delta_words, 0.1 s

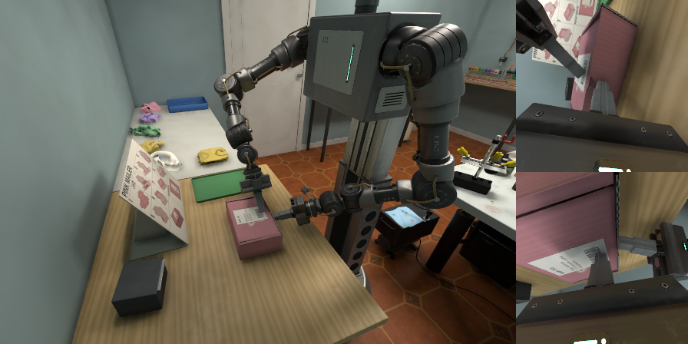R 11 579 672, 24 82 -52, 95 -8 30, 0. L 65 615 668, -94 33 2, 33 94 10, 0. Base. Camera 667, 0 53 85, 100 0 0

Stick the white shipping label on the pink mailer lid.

R right 13 down 3 away 4 tipaway 0 open 1 L left 1 tipaway 0 open 3 B500500500
